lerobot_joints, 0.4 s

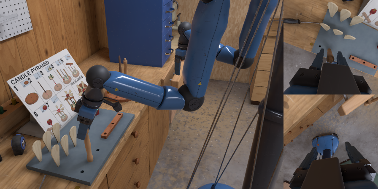R joints -6 1 113 0 -114 6, 426 -177 132, 0 0 -100, 0 -100 0, 94. L joints 52 2 115 5 -97 -14, 355 535 156, 27 20 -94, 59 -81 0, 45. Torso joints 836. Base. Camera -293 913 692, 60 -63 -48, -73 -68 -3
{"right_j1.pos": -6.4, "right_j2.pos": 1.0, "right_j3.pos": 113.4, "right_j4.pos": 0.0, "right_j5.pos": -114.4, "right_j6.pos": 6.4, "right_grip.pos": 100, "left_j1.pos": 51.9, "left_j2.pos": 1.5, "left_j3.pos": 114.8, "left_j4.pos": 5.2, "left_j5.pos": -97.0, "left_j6.pos": -14.2, "left_grip.pos": 47, "t1.pos": 835.8, "forward.pos": 0.0, "left.pos": 0.0, "turn_left.pos": 0.0}

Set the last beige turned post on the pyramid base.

{"right_j1.pos": -6.4, "right_j2.pos": 0.9, "right_j3.pos": 113.4, "right_j4.pos": 0.0, "right_j5.pos": -114.4, "right_j6.pos": 6.4, "right_grip.pos": 100, "left_j1.pos": 51.9, "left_j2.pos": 1.5, "left_j3.pos": 114.8, "left_j4.pos": 5.2, "left_j5.pos": -97.0, "left_j6.pos": -14.2, "left_grip.pos": 0, "t1.pos": 835.8, "forward.pos": 0.0, "left.pos": 0.1, "turn_left.pos": 0.0}
